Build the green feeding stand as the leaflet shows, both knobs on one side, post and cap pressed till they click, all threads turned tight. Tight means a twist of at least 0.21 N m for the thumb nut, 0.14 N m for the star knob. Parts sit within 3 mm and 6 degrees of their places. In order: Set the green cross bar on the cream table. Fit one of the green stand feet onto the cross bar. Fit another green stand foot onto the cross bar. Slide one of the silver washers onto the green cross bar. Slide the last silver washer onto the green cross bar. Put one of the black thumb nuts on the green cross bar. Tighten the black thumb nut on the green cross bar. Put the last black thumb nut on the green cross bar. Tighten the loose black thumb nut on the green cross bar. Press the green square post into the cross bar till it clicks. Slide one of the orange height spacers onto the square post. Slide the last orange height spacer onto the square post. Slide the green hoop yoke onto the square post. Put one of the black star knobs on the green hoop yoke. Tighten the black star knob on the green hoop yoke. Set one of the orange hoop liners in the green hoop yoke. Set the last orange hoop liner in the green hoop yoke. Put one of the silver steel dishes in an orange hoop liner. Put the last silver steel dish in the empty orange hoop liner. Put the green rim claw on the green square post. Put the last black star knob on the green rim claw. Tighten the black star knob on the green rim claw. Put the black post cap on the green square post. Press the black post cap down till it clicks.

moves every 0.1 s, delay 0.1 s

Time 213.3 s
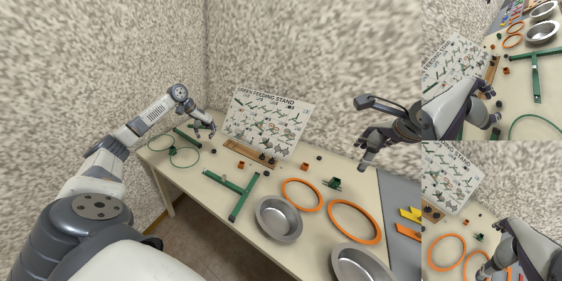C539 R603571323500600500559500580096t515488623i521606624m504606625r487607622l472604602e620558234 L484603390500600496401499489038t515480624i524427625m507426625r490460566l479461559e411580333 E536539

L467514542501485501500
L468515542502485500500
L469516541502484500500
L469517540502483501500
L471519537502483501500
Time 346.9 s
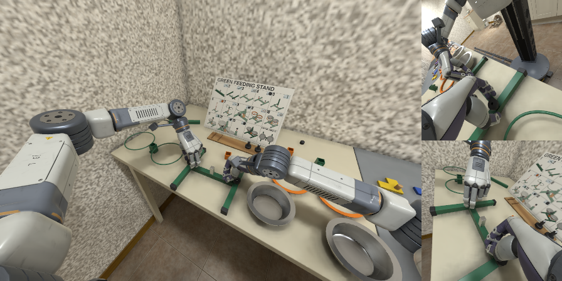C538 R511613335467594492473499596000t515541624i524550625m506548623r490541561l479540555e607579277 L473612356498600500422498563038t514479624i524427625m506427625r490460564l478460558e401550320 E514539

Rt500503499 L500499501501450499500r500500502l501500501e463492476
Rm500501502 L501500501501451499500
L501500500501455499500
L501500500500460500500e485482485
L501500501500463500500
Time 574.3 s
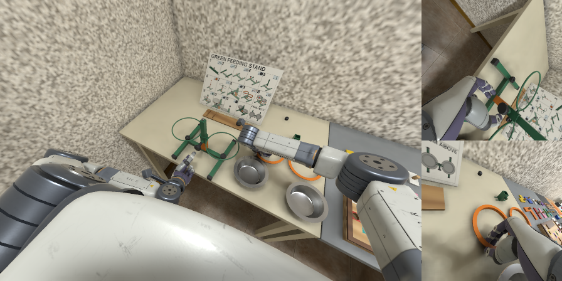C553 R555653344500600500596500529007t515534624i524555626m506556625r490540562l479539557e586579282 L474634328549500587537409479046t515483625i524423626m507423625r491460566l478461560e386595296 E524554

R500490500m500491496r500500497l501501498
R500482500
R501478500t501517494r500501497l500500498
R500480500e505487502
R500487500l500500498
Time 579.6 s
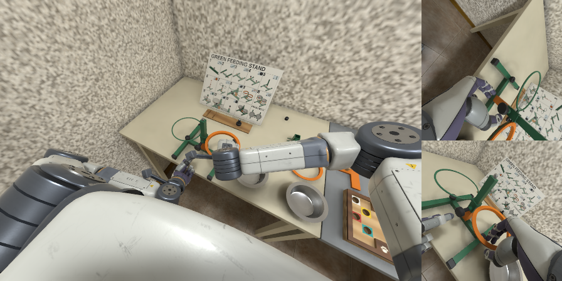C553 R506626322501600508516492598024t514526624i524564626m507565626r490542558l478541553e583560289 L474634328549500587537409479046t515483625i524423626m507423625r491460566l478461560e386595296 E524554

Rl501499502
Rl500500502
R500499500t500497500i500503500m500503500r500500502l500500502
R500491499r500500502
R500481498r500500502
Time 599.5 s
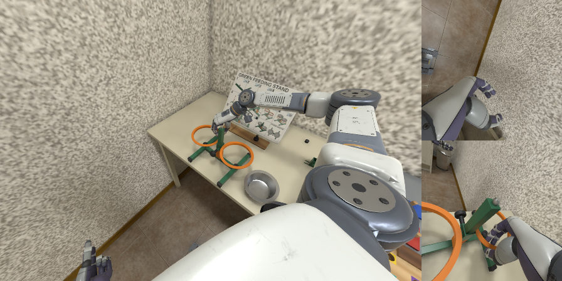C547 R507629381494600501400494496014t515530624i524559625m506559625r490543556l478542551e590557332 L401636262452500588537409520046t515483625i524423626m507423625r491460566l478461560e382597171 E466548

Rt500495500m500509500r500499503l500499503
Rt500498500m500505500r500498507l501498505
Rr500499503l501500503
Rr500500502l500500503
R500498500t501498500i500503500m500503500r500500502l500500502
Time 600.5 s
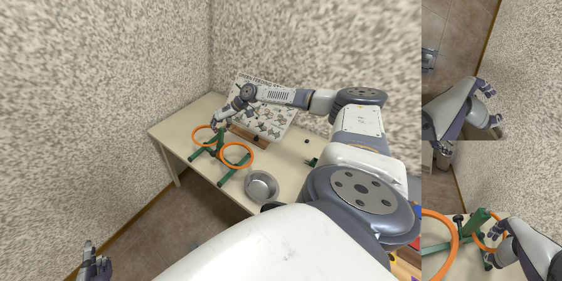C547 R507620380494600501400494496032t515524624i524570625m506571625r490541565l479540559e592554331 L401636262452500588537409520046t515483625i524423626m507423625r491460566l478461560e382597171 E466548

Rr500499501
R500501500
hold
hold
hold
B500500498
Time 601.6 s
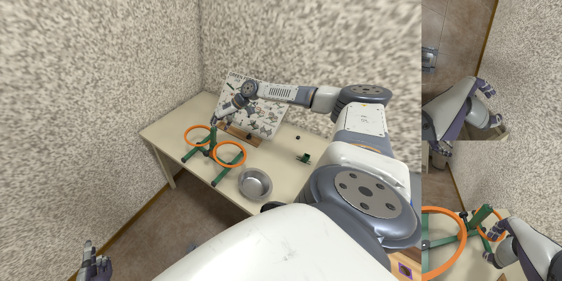C547 R507619380494600501400494496032t515524624i524570625m506571625r490540566l478539560e593553330 L401636262452500588537409520046t515483625i524423626m507423625r491460566l478461560e382597171 E466548

B488495446
B486494440
B485493433
B484491428
B484490425
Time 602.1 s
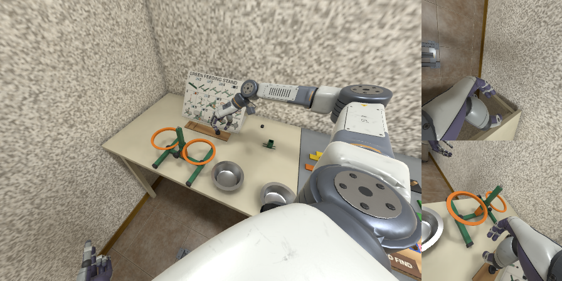C547 R507618380494600501400494496032t515524624i524570625m506571625r490540566l478539560e593553330 L401636262452500588537409520046t515483625i524423626m507423625r491460566l478461560e382597171 E466548

B484489422
B484488420
B485486420
B486485421
B487486424
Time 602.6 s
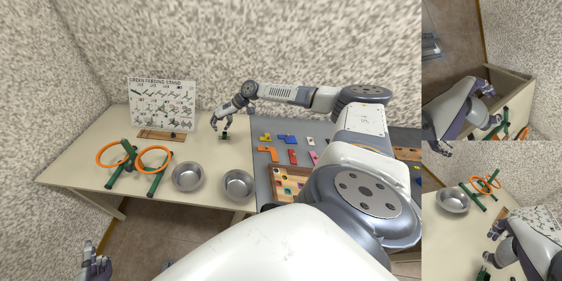C547 R507618380494600501400494496032t515524624i524570625m506571625r490540566l478539559e592553330 L401636262452500588537409520046t515483625i524423626m507423625r491460566l478461560e382597171 E466548

B488486426
B490486430
B492486436
B493487441
B495489449
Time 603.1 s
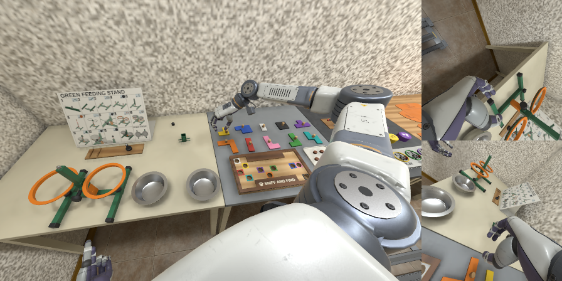C547 R507619380494600501400494496032t515524624i524570625m506571625r490540566l478539559e592553330 L401636262452500588537409520046t515483625i524423626m507423625r491460566l478461560e382597171 E466548

B496491457
B497493466
B499495475
B499497485
hold
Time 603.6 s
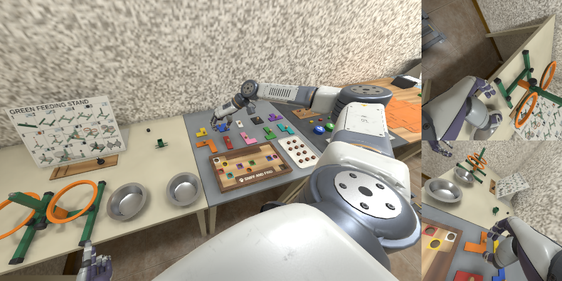C547 R507619380494600501400494496032t515524624i524570625m506571625r490540566l478539559e592553330 L401636262452500588537409520046t515483625i524423626m507423625r491460566l478461560e382597171 E466548

hold
hold
hold
hold
hold
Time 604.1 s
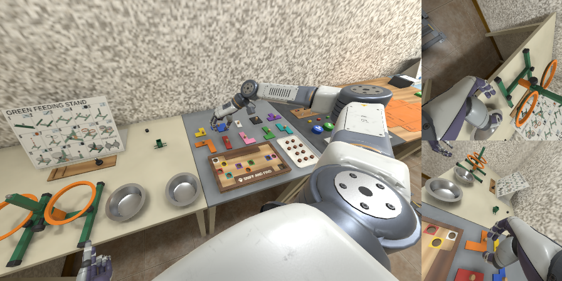C547 R507618380494600501400494496032t515524624i524570625m506571625r490540566l478539559e593553330 L401636262452500588537409520046t515483625i524423626m507423625r491460566l478461560e382597171 E466548

E507501
E530501
E562502
E596504
E619505
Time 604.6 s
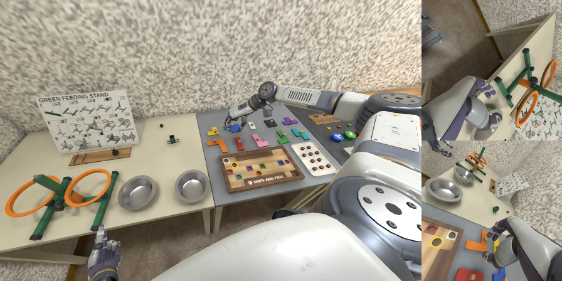C548 R540618374494600502402494518032t515524624i524570625m506571625r490540566l478539559e612553307 L411636282472500596541409512046t515483625i524423626m507423625r491460566l478461560e372597197 E479548

E629505
E624504
E604504
E570503
hold
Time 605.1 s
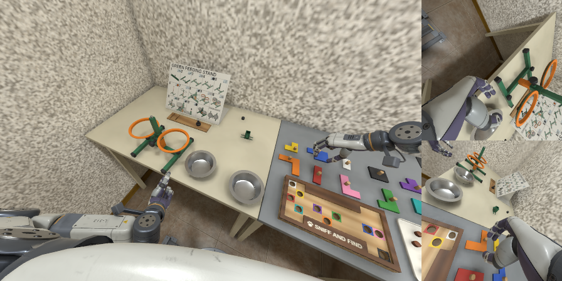C549 R615618323496600505430494571032t515524624i524570625m506571625r490540566l478539559e636553226 L457636321532500595540409486046t515483625i524423626m507423625r491460566l478461560e376597274 E514549

hold
hold
hold
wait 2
Rt500499500i500501500m500501500
R498497500501498502500
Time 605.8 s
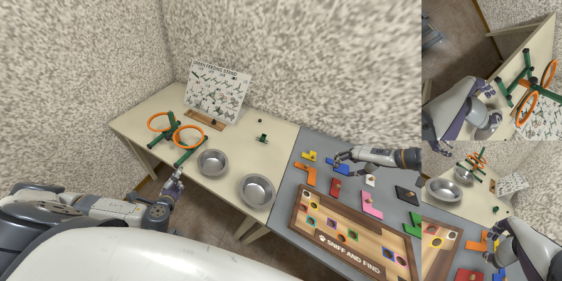C549 R620618317497600505434494574032t515523624i524570625m506571625r490540566l478539559e636553219 L461636323537500593539409484046t515483625i524423626m507423625r491460566l478461560e379596280 E517550

R493495501503495505500
R481495504505491508500
R468496508505489510500
R458500510505490510500
R453504511505491509500
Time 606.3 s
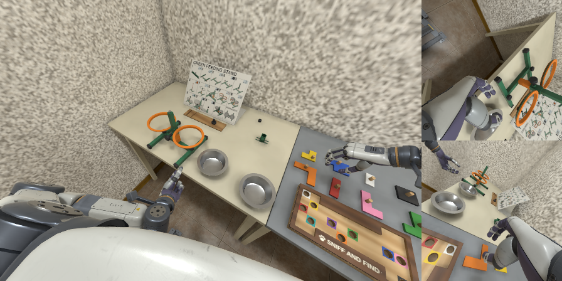C549 R606616320481597512425478562034t515523624i524571625m506571625r490540566l478539559e635555223 L461636323537500593539409484046t515483625i524423626m507423625r491460566l478461560e379596280 E517550

R452506511504492508500e498507517
R452507512504492508500
R452509512504493507500
R452511511504494507500
R452510511504494507500e493515523
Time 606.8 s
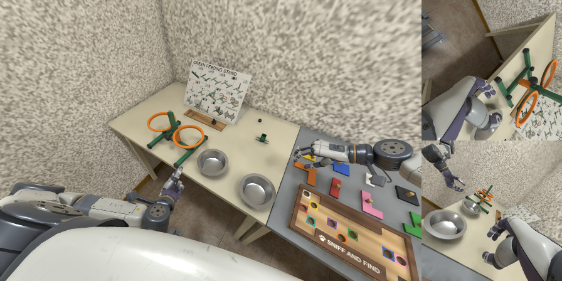C549 R579620326466593515421463549034t515523624i524571625m506571625r490540566l478539559e633562234 L461636323537500593539409484046t515483625i524423626m507423625r491460566l478461560e379596280 E517550

R452511511503493506500
R453512511503493506500
R452513511504494507500e486529522
R452513511504494507500e482535521
R453514510504493506500
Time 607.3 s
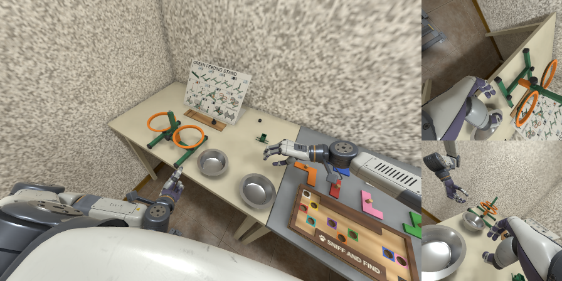C549 R552626332452587515421450536034t515523624i524571625m506571625r490540566l478539559e626575247 L461636323537500593539409484046t515483625i524423626m507423625r491460566l478461560e379597280 E517550

R454516511504493507500e475536522
R454517511504493508500e471538521
R454519510505492508500e467537521
R458519510505491509500e462538518
R469517507504492508500e466532513
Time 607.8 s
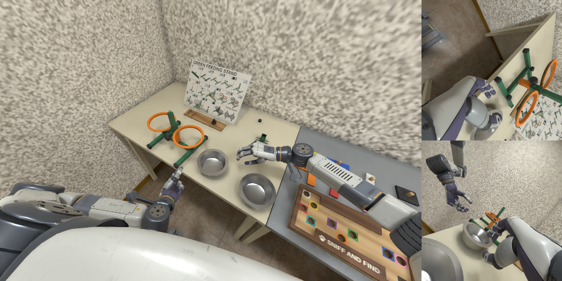C549 R527636338438577514425436519034t515523624i524571625m506571625r490540566l478539559e609595259 L461636323537500593539409484046t515483625i524423626m507423625r491460566l478461560e379597280 E517550

R482513504503494506500
R492506502502497503500
R498502500501499501500
hold
hold
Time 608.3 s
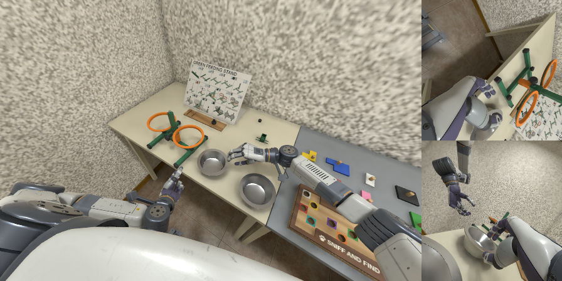C549 R521639339433573512428432513034t515523624i524571625m506571625r490540566l478539559e602601261 L461636323537500593539409484046t515483625i524423626m507423625r491460566l478461560e379596280 E517550

hold
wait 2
R493507502
R486514504
R484517504
R486515504
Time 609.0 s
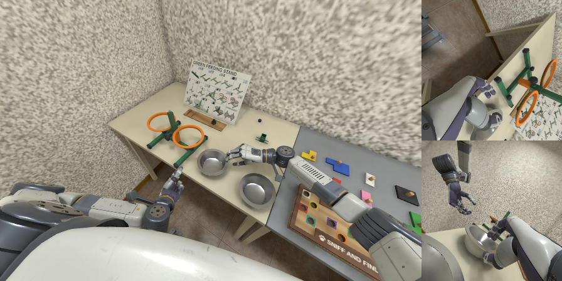C549 R517643340433573512428432513034t515523624i524571625m506571625r490540566l478539559e598604263 L461636323537500593539409484046t515483625i524423626m507423625r491460566l478461560e379596280 E517550

R489512502
R491510501
R495506501
hold
hold
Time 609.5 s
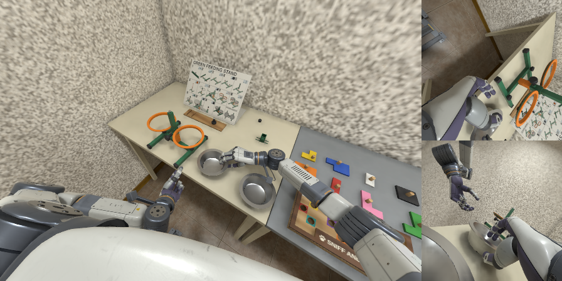C549 R513648341433573512428432513034t515523624i524571625m506571625r490540566l478539559e593606265 L461636323537500593539409484046t515483625i524423626m507423625r491460566l478461560e379596280 E517550

Rt500505500i500495500m500495500
hold
Rt500505500i500495500m500495500
Rt500505500i500495500m500495500
Rt500504500i500495500m500495500
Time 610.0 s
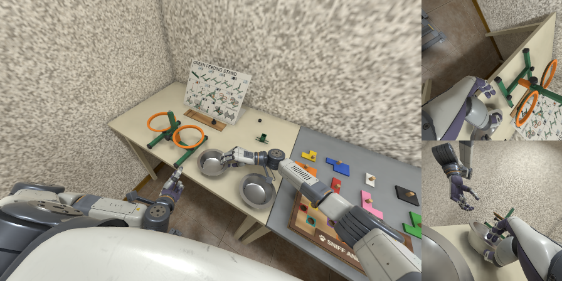C549 R513648341433573512428432513021t515529624i524565625m506565626r490540566l478539559e594606265 L461636323537500593539409484046t515483625i524423626m507423625r491460566l478461560e379596280 E517550

Rt500504500i500495500m500495500
Rt500504500i500495500m500495500
Rt500504500i500495500m500495500
Rt500505500i500495500m500494500
Rt500505500i500495500m500494500
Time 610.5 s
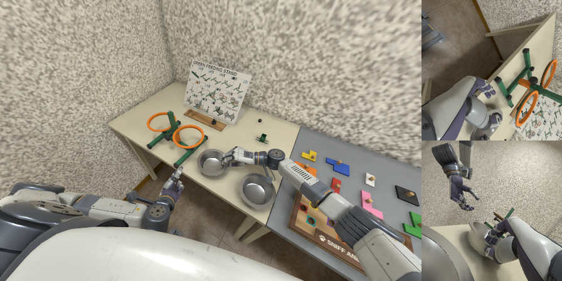C549 R513648341433573512428432513007t515535625i524557626m506557626r490540566l478539559e594606265 L461636323537500593539409484046t515483625i524423626m507423625r491460566l478461560e379596280 E517550

Rt500505500i500494500m500494500
Rt500503499i499498499m500498499
Rt501509497i498496498m500496497r500501498l501500499
Rt501516493i498493496m499493495r500500497l501500497
Rt502517493i498492496m499492495r500500497
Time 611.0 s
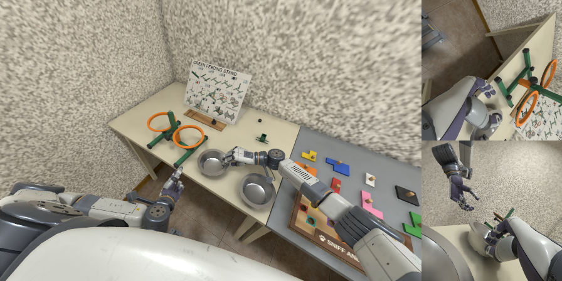C549 R513648341433573512428432513002t515538624i524555625m506555626r490540564l479539558e594606265 L461636323537500593539409484046t515483625i524423626m507423625r491460566l478461560e379596280 E517550

Ri498491497m499491496r500500497l501500497
R500497500m500491496r500500497
R500489500t502515495r500500497l501501498e507493501
R500481500r500500497l500500498
R500477500
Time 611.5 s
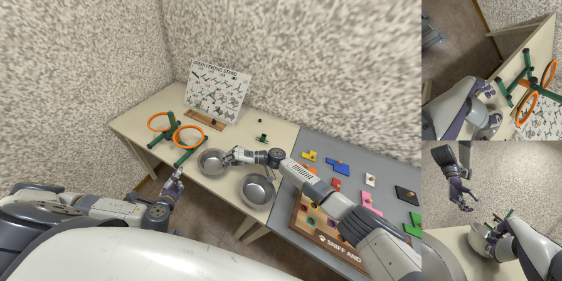C549 R513644341433573512428432513001t515538624i523554626m507554625r490540560l479539554e596603265 L461636323537500593539409484046t515483625i524423626m507423625r491460566l478461560e379596280 E517550

R500477500r500501497l500500498
R500477500
R500479500
R500488500r499501499l500501499
hold
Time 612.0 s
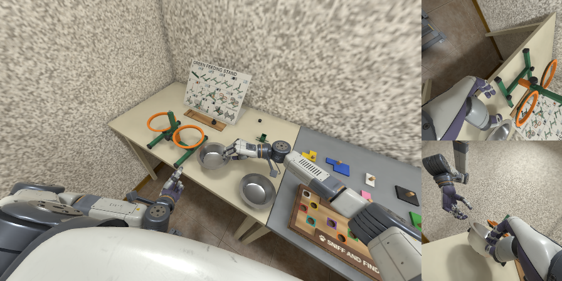C549 R513633341433573512428432513001t515538624i523554626m507554625r490541557l479540552e600600265 L461636323537500593539409484046t515483625i524423626m507423625r491460566l478461560e379596280 E517550

hold
R500499500r500502499l500501499
hold
R500496500
R500491500e505493502
R500482500
R500474500
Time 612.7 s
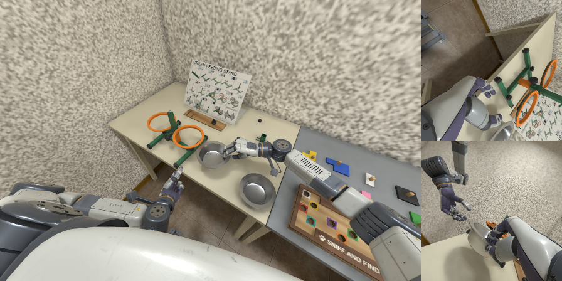C549 R513630341433573512428432513001t515538624i523554626m507554625r490543556l478541551e602597266 L461636323537500593539409484046t515483625i524423626m507423625r491460566l478461560e379596280 E517550

R500464500500501500500
R500455500e515478504
R497449502e512474508
R492449506500501501500e506474513
R482455514
